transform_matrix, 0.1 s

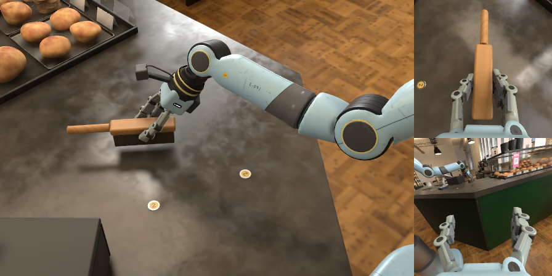R 474 -357 74, 34 94 -7, 93 -35 -13, 104. L 631 545 54, 41 47 -78, 76 -65 0, 35. Camera -23 981 826, 50 -48 -72, -70 -72 -1
right matrix: 0.143 0.929 0.340 0.474 0.022 -0.347 0.938 -0.357 0.989 -0.127 -0.070 0.074; gripper: 0.104
left matrix: 0.506 0.761 0.405 0.631 0.599 -0.649 0.470 0.545 0.621 0.005 -0.784 0.054; gripper: 0.035

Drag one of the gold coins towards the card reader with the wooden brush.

right matrix: 0.143 0.929 0.341 0.474 0.022 -0.348 0.937 -0.356 0.990 -0.126 -0.071 0.075
left matrix: 0.571 0.683 0.455 0.577 0.537 -0.731 0.421 0.584 0.620 0.004 -0.784 0.055; gripper: 0.000
